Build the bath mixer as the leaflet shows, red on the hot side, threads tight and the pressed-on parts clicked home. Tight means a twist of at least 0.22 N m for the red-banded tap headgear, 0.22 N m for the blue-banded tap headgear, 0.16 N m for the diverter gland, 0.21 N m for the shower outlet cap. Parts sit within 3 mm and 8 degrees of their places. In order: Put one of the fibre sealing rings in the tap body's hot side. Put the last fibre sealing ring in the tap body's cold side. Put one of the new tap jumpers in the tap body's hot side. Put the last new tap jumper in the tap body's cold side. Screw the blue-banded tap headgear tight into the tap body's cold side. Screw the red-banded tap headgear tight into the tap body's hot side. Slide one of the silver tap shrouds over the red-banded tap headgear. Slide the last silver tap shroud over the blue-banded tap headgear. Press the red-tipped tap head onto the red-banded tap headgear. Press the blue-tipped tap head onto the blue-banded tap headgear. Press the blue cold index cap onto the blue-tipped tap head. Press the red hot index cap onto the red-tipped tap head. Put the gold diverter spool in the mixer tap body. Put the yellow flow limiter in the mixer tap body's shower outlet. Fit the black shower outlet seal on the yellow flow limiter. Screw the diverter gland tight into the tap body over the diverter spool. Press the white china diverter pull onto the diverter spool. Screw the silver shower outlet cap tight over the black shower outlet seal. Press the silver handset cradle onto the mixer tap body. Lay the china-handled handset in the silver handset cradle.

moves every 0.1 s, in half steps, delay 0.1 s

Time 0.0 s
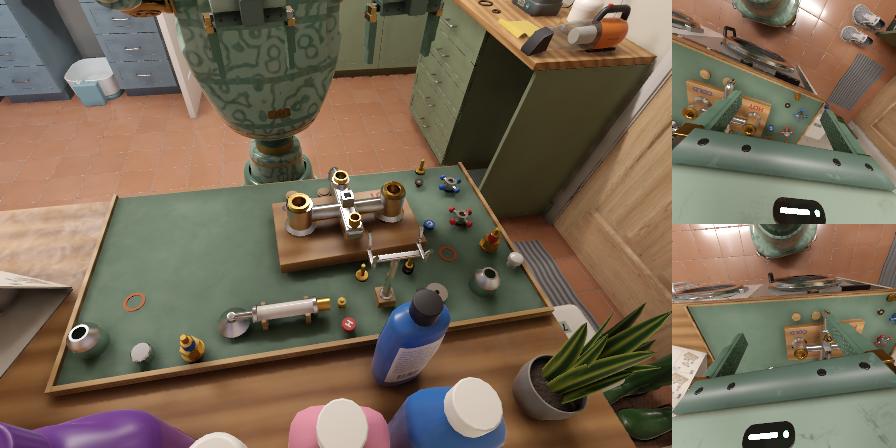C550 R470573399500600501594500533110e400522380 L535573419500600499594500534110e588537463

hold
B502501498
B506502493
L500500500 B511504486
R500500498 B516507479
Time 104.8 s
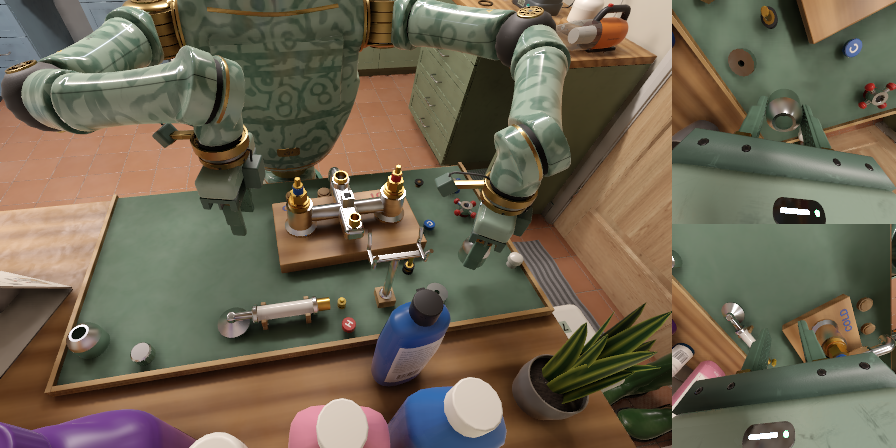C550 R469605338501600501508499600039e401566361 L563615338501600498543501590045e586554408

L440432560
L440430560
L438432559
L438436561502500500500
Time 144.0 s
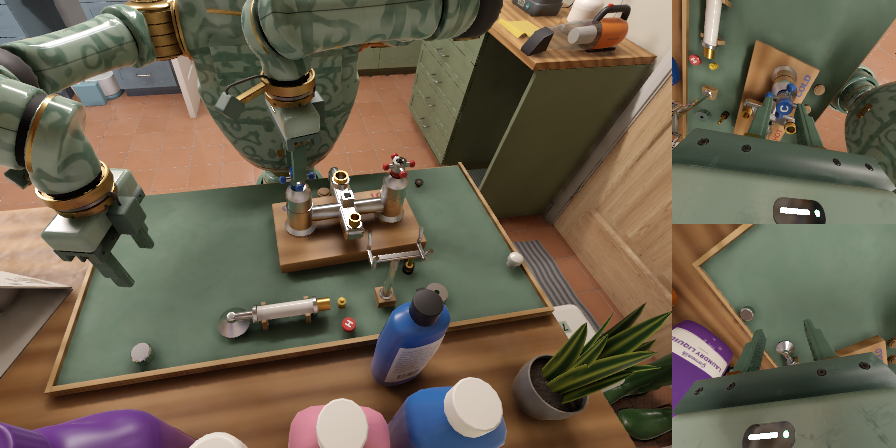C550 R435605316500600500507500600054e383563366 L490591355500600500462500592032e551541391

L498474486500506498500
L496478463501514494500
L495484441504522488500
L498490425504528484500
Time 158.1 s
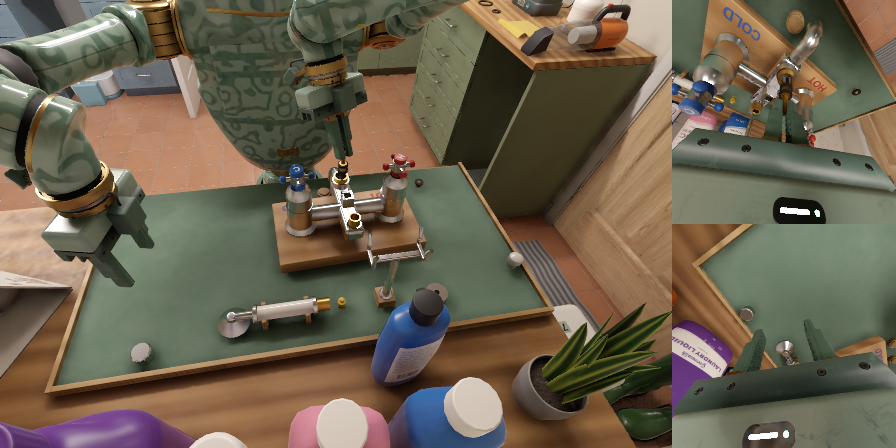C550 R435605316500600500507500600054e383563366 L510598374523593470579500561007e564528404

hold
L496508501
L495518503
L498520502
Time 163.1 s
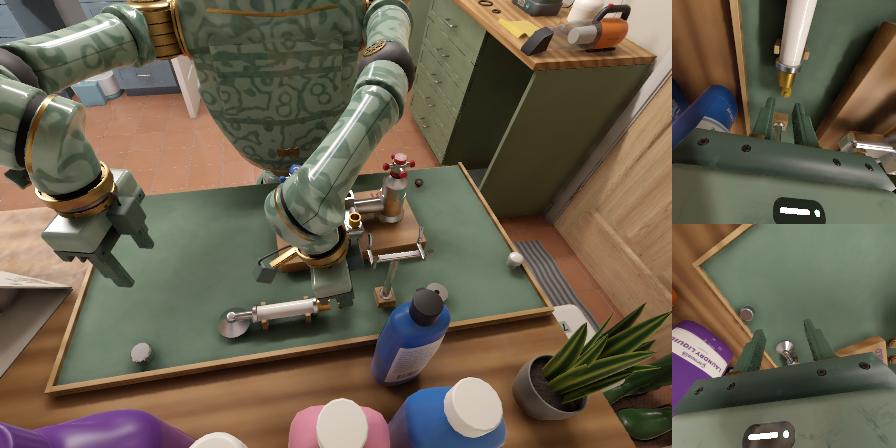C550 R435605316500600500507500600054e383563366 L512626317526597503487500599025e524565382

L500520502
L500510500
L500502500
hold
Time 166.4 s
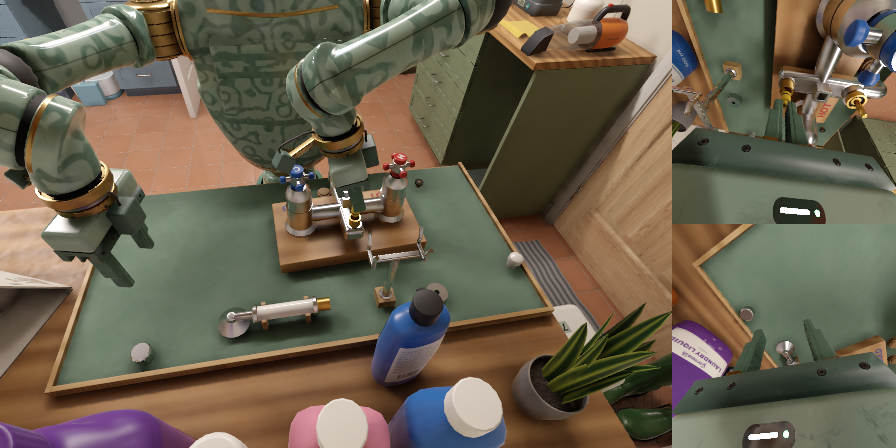C550 R435605316500600500507500600054e383563366 L516605348526597501487503599006e556540393

L500520502
L500520502
L500518502
L500510500
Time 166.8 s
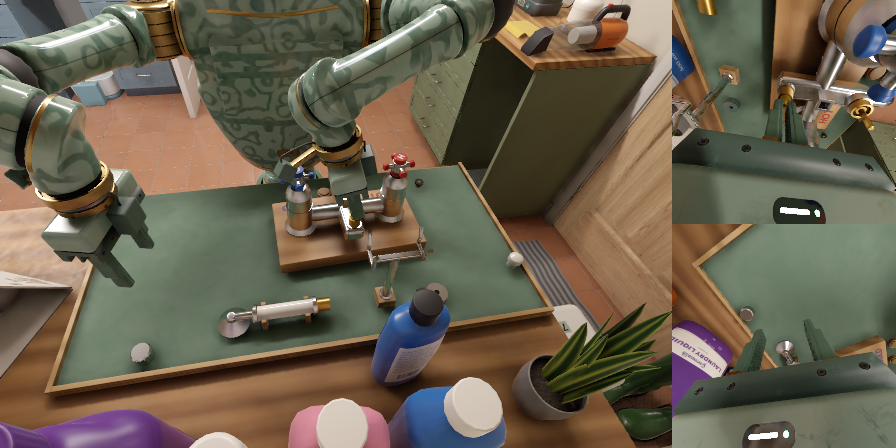C550 R435605316500600500507500600054e383563366 L516609348526597500487503599006e556543392

L500504500
hold
hold
L500500502500500500516
hold
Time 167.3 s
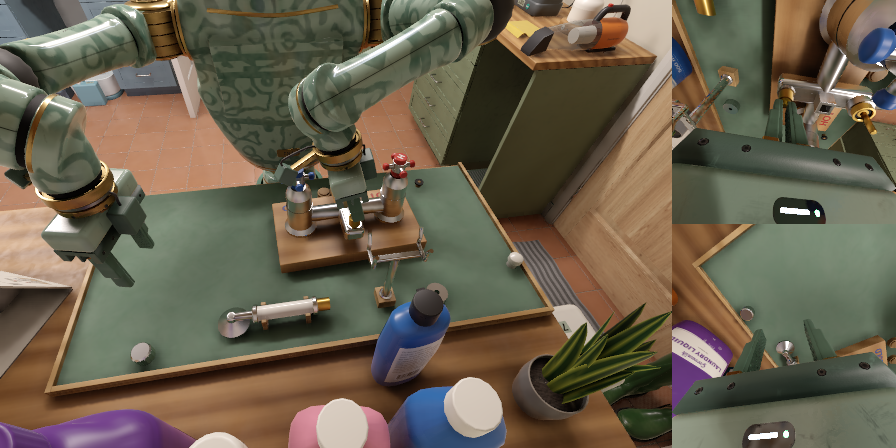C550 R435605316500600500507500600054e383563366 L516610348526597500487503599007e556543392

hold
hold
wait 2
L499486504502500500500
L499474508506500501500
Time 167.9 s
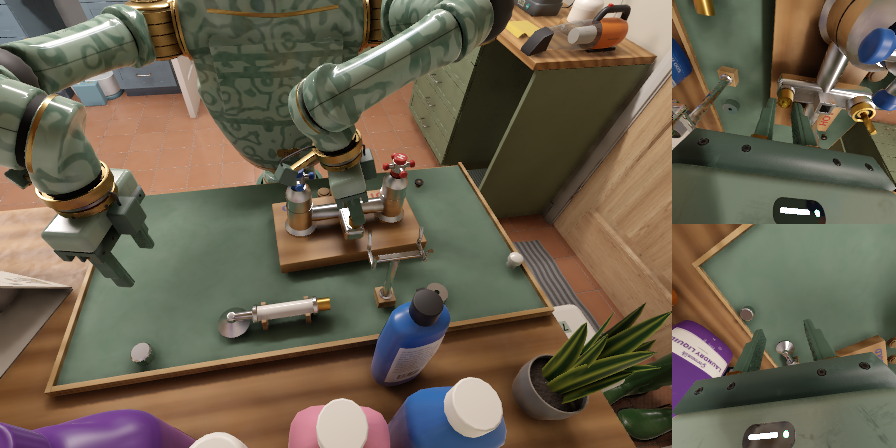C550 R435605316500600500507500600054e383563366 L516609348526597501487502599022e556542392

L496468528
L492470551501500504515
L492470578499500506500
L495472594499500508500
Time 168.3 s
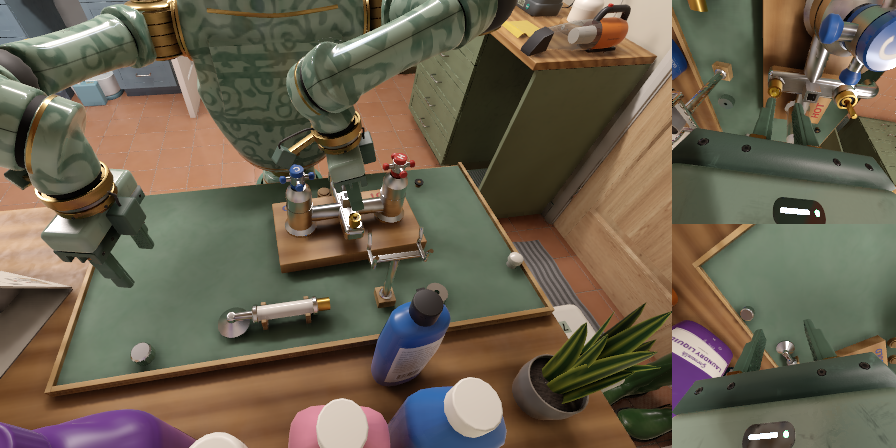C550 R435605316500600500507500600054e383563366 L514602358523597502487501599037e561538396

L506486604500500510500
L520504604500498512500
L540522595500498512500
L556534586500500512500
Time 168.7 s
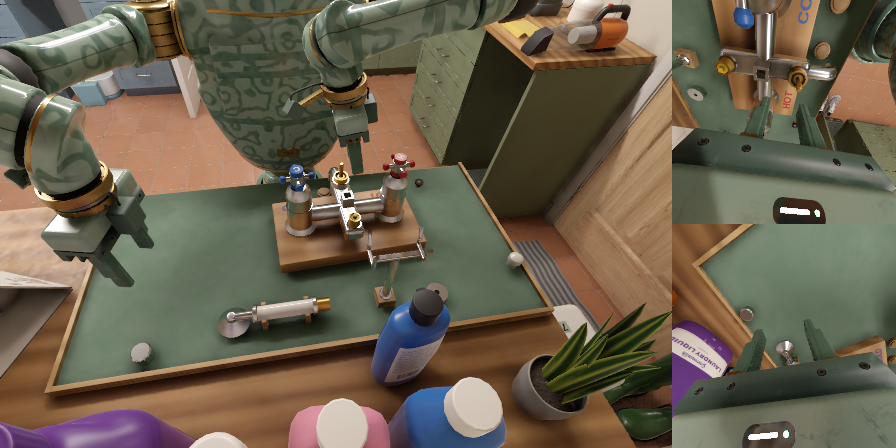C550 R435605316500600500507500600054e383563366 L517602377516599500487502599037e576540404

L568540573500500512500
L578544561502500512500
L586546544502500510500
L593546527500500510500
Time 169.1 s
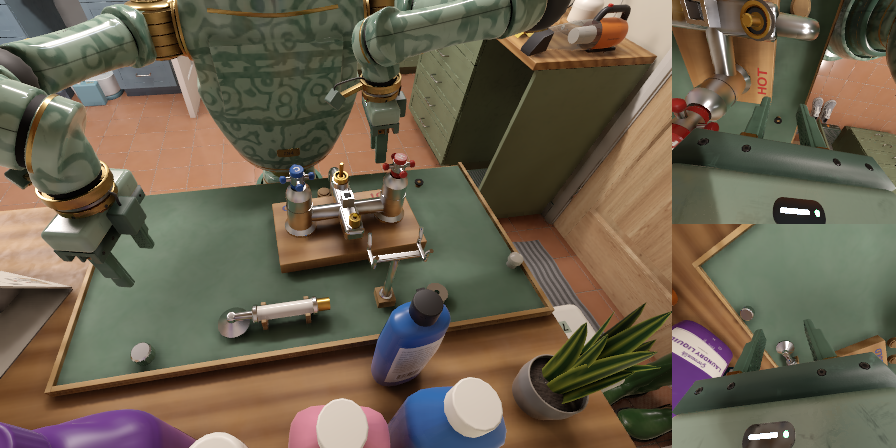C550 R435605316500600500507500600054e383563366 L534612392506600500487501599037e596550422

L593544512499498508500
L587540503499500506500
L567530500499500504500
L545522499
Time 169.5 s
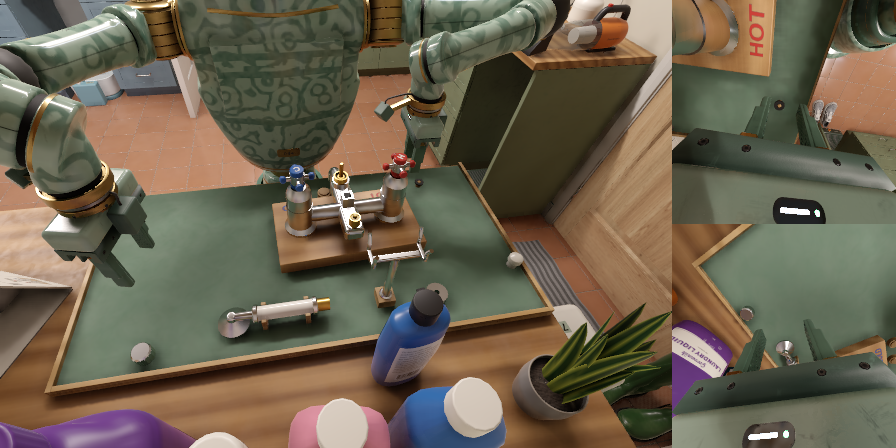C550 R435605316500600500507500600054e383563366 L552621394500600499487501599037e606559441

L522512499500500500500
hold
hold
hold
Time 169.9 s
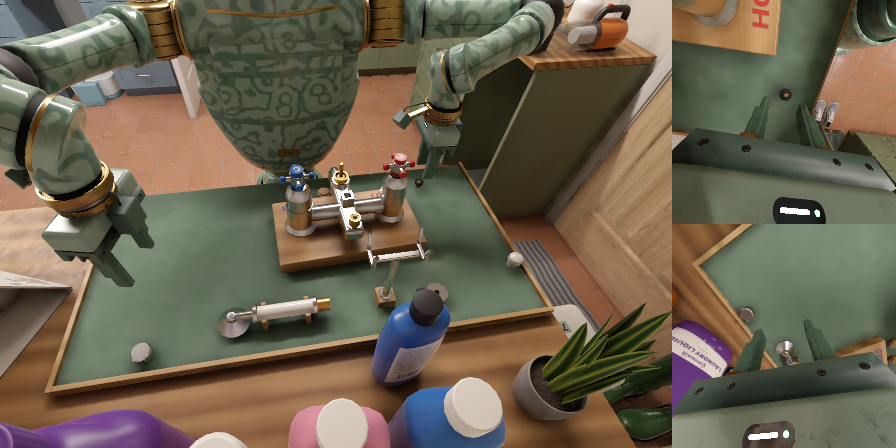C550 R435605316500600500507500600054e383563366 L555622394500600499487501599037e606561443

L500510502
L498524502
L497534504
L497536504
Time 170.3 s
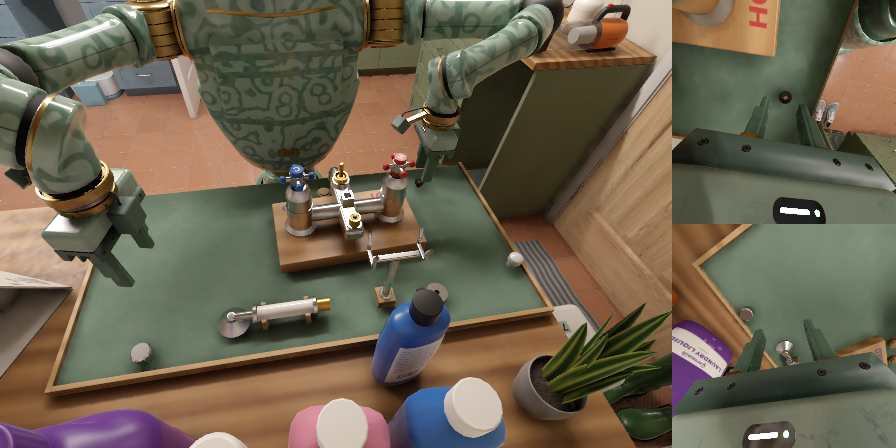C550 R435605316500600500507500600054e383563366 L555627394500600500487500599037e606562442

L498528502
L498520500
hold
L500502502
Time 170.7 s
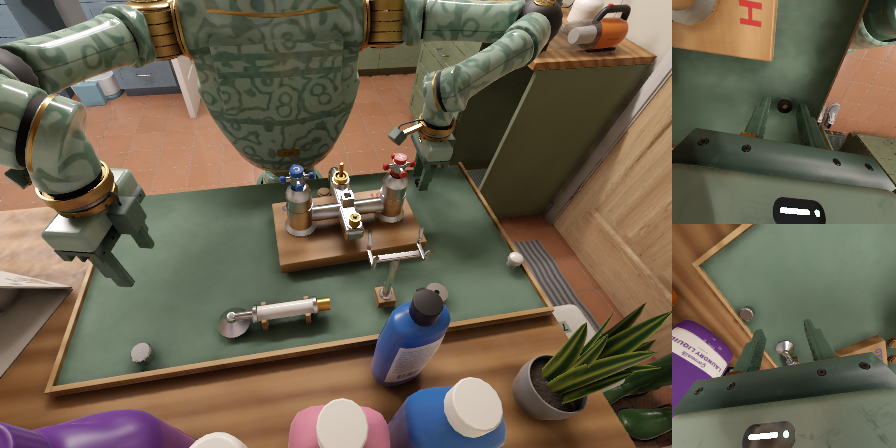C550 R435605316500600500507500600054e383563366 L554632394500600500487500599037e606564441

hold
L500500502500500500497
hold
hold
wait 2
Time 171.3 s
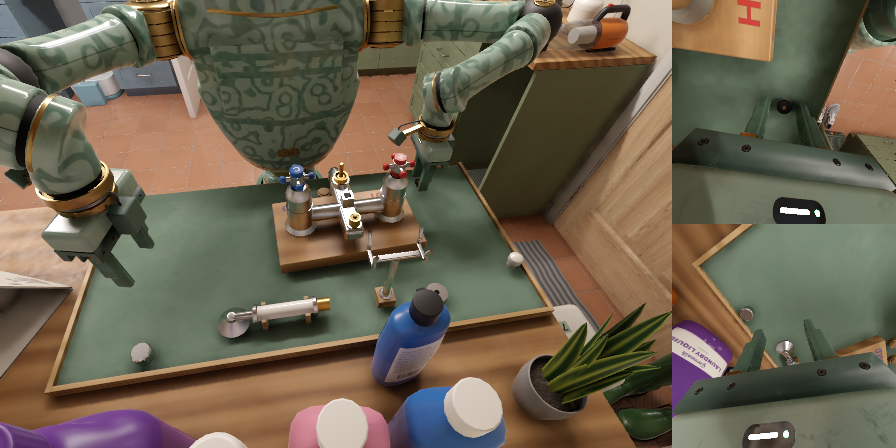C550 R435605316500600500507500600054e383563366 L554632394500600500487500599037e606564441

L500498500500500500497
hold
L500498500500500500497
L500500502
